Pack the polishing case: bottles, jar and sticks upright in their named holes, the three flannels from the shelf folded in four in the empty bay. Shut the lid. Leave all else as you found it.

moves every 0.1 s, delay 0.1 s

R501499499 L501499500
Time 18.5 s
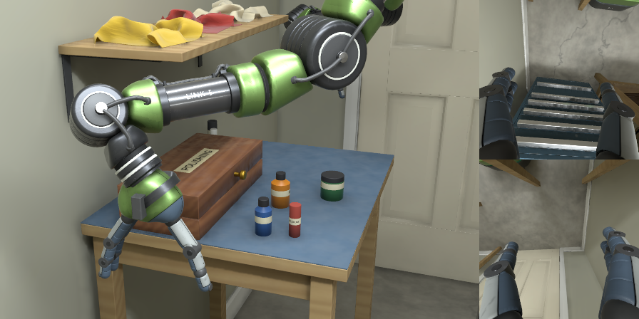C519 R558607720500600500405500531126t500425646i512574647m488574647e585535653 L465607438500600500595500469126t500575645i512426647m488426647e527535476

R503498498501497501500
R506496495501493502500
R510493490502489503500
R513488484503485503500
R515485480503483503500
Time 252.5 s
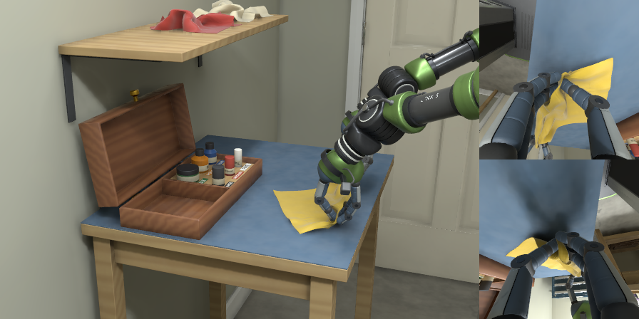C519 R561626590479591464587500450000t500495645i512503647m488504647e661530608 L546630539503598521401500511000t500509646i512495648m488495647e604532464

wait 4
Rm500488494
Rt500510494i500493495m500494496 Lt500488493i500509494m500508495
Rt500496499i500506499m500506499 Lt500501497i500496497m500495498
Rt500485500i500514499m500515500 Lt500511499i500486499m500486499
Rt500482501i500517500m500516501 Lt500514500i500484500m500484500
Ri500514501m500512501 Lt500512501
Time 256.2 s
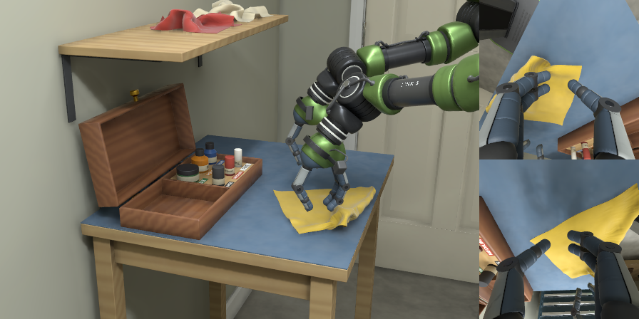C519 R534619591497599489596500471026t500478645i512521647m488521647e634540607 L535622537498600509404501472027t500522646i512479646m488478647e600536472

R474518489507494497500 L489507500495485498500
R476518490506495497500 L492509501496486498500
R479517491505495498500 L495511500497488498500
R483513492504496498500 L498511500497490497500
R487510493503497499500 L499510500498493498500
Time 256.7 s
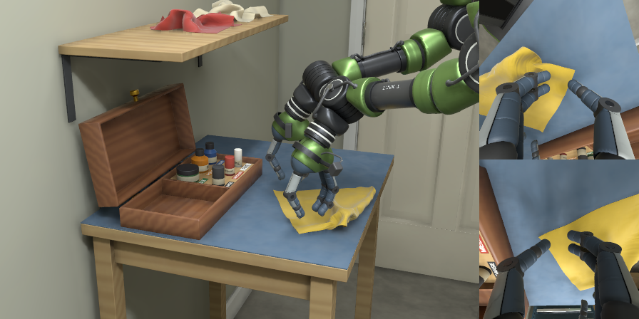C519 R524627587502600498598498478026t500478645i512521647m488521647e619542605 L531627536501600503411502454027t500522646i512479646m488478647e595539479

R493506496 L500506500499495498500
hold
hold
hold
hold
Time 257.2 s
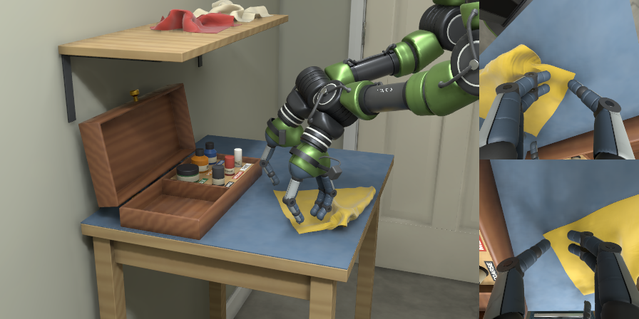C519 R522628586502600499598497479026t500478645i512521647m488521647e616542604 L531628536502600502414503450027t500522646i512479646m488478647e594539481

hold
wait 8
R502504499 L501505500
R502509499 L501509501
R501513499 L501513501
R500513499 L501512501
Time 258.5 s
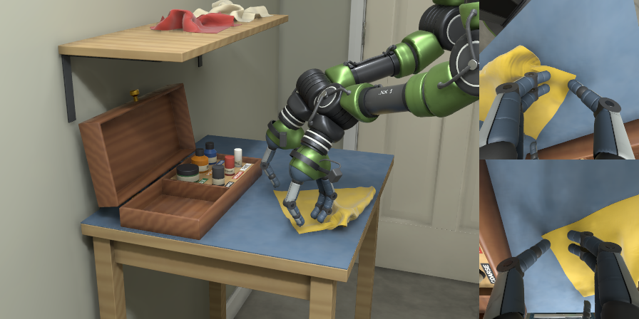C519 R522631585502600499598497479026t500478645i512521647m488521647e615542604 L531631537502600502414503450027t500522646i512479646m488478647e593540482

R501509499 L501509500
hold
hold
L501500500
hold
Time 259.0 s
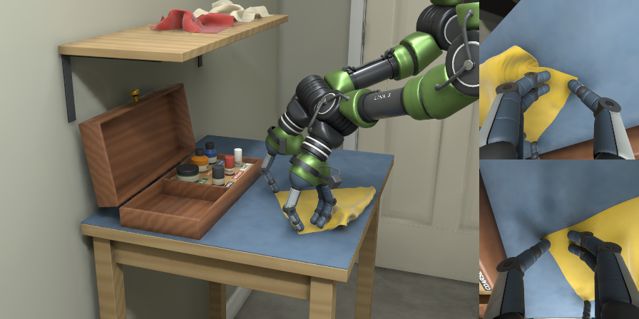C519 R522633585502600499598498479026t500478645i512521647m488521647e614542603 L531633537502600502414503450027t500522646i512479646m488478647e592540483

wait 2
R501501500 Lt500500499
L501501500
R501502500
hold
Rt500500501
Lm500501499
Lt500497500i500503500m500504499
Lt500494498i500505498m500506498
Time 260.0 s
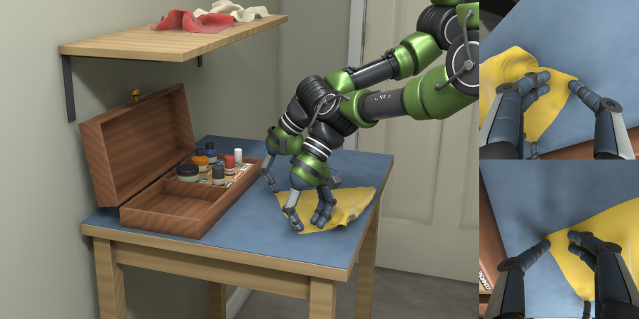C519 R522633585502600499598498479025t500479646i512521647m488521647e614542603 L531634537502600502414503450026t500522645i512479646m488480646e592540483

Lt500493498i500506498m500506498
Li500504499m500504499
Rt500505500i500495500m500495500 Lt500495499i500504500m500504500
R502501500 L500500500t500491497i500507498m500508498
Rt500506500i500495500m500495500 L500501500t500490496i500509497m500509497
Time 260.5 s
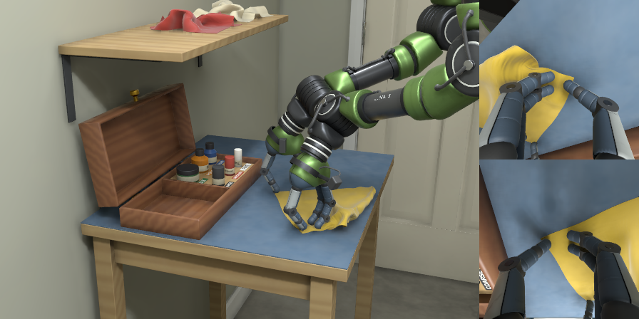C519 R522633585502600499598498479021t500480646i512518647m488518647e614542603 L531634537502600502414503450008t500513642i512487645m488488645e592540483

Rt500500499i500494500m500495500 L501501500t500491497i500508498m500508498
Ri500495500m500495500 L501501500m500505499
Ri500494500m500495500 L501501500t500496500i500504500m500504500
Ri500494500m500495500 L501501500t500497499i500504499m500504499
R501499500500500500500i500494500m500495500 L501499500t500506506i500497504m500498504
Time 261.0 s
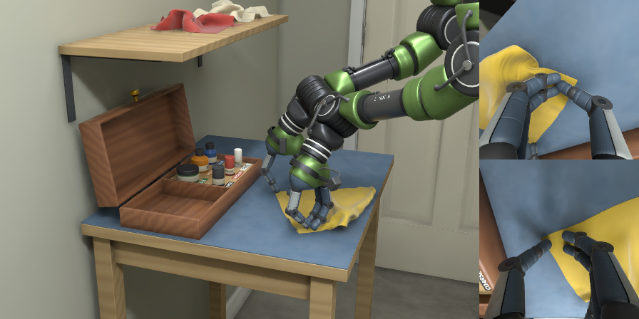C519 R522633585502600499598498479015t500480645i512512647m488511647e614542603 L531634537502600502414503450000t500504640i512495643m488495643e592540483

Rt500499500i500493499m500495500 Li500498504
Ri500493499m500494500 Lt500504504m500499503
Ri500493499m500494499 Lt500500502i500502501m500503501
R500500500i500495500m500494500 Lt500499502i500503501m500504501
Rt500501500i500499500m500499500 Lt500498502i500504501m500505500
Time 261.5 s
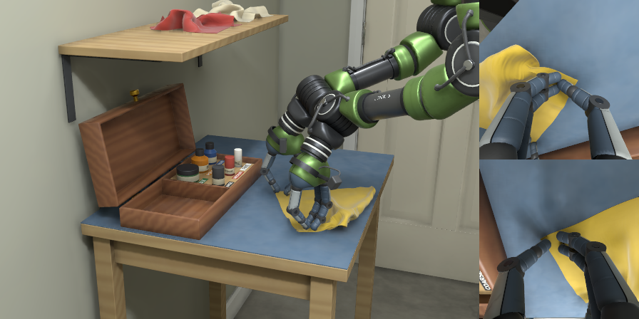C519 R522633585502600499598498479007t500479645i512503647m488503647e614542603 L531634537502600502414503450000t500506645i512495646m488495647e592540483

Rt500508498i500496498m500495498 Lt500497501i500505500
Rt500514495i500491495m500491495 Li500503499m500503499
Rt500516494i500489494m500489494 Lt500493497i500507497m500508497
Ri500491496m500491496 Lt500487493i500512494m500513494
Rt500494504i500504503m500504503 Lt500484491i500515493m500515492
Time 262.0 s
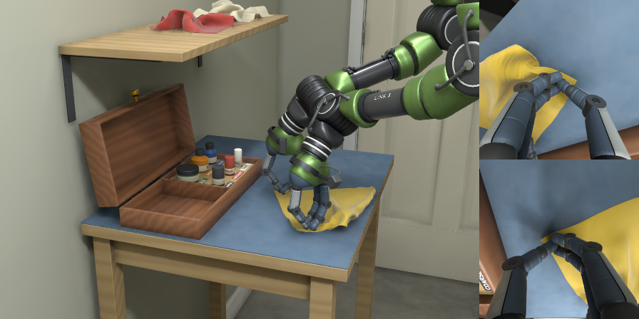C519 R522634585502600499598498479000t500490642i512497643m488497644e614542603 L531633537502600502414503450000t500504645i512497647m488497647e592540483

Rt500497504i500503503m500503503
Rt500499503i500507502m500507502 Lm500514493
Rt500503501
R500497500t500505500i500500501m500500501 L500499499
R500493500t500506500 L500496499
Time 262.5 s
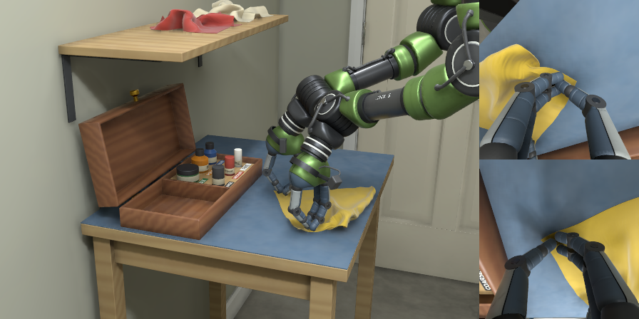C519 R522633585502600499598498479000t500489646i512503647m488503647e614542603 L531634537502600502414503450000t500502644i512498646m488499647e592540483

R501493500t500506500i500497500m500497500 L501495499
R501495500t500506500 L501495500
Rt500507499
Rt500504498i500496498m500496498
Rt500502499i500502499m500502499
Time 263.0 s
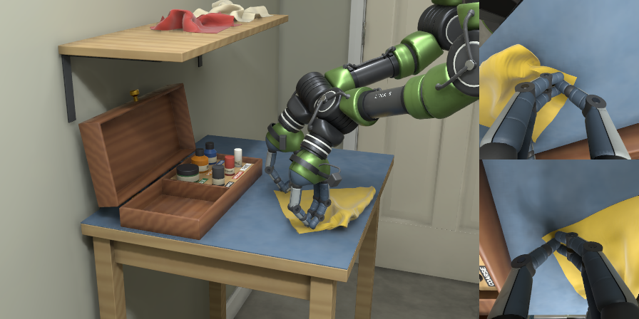C519 R522631585502600499598498479000t500493646i512502647m488502647e615542604 L531632537502600502414503450000t500503644i512498647m488499647e593540483

Lt500503501i500498500m500498500
Lm500497500
R502499499t500498500i500503500m500503500 Lt500505501i500495500m500495500
R503498499500501500500t500489500i500512500m500512500 L501499500500501500500t500512501i500487500m500487500
R504498499t500482500i500519500m500519500 L501498499t500519501i500481500m500485500
R504498499500502501500t500480500i500520500m500520500 L501498499499502501500t500520500i500479500m500479500
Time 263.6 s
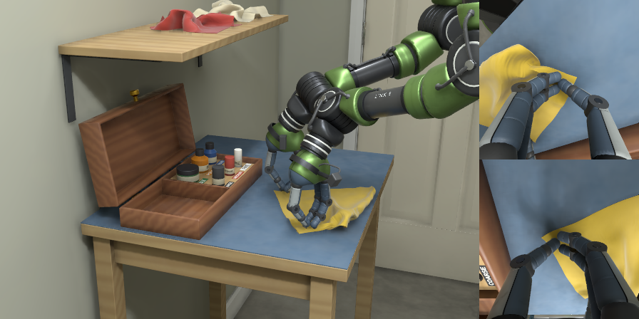C519 R522631585502600499598498479005t500488646i512510647m488510647e615542604 L531632537503600502413503450005t500512646i512490647m488490647e593540482

R504498499t500486499i500514500 L501498499499502501500m500485500
R504498499500502500500 L501498499i500492500
R504498499 L501498499500502500500
R503499499501501500500
R502499500
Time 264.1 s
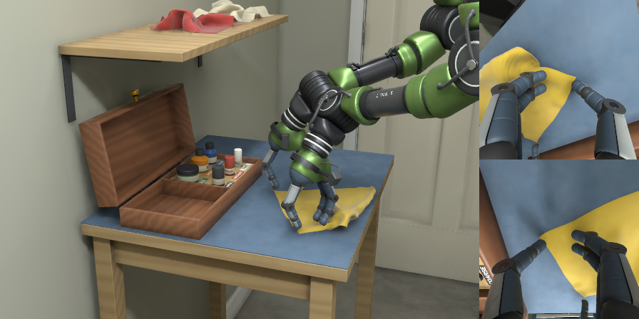C519 R524631585502600499597498477039t500471645i512528647m488527647e616542604 L531631536502600501412502453039t500529646i512472647m488472647e593539482

hold
hold
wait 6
R502500499500499500500 L502500501500499500500
R503501499 L504501503
R505502499499498500500 L507501505500498500500
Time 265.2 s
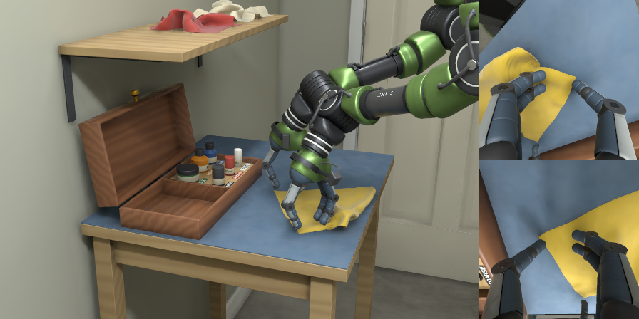C519 R524631585502600500597498477040t500471645i512528647m488527647e617542604 L531631537502600501412502452040t500529646i512472647m488472647e593539482

R506503499499497500500 L508502506500497500500
R505504499 L508503505
R503505500 L506505504
R502504500 L505505502500499500500
R501503500 L503505501
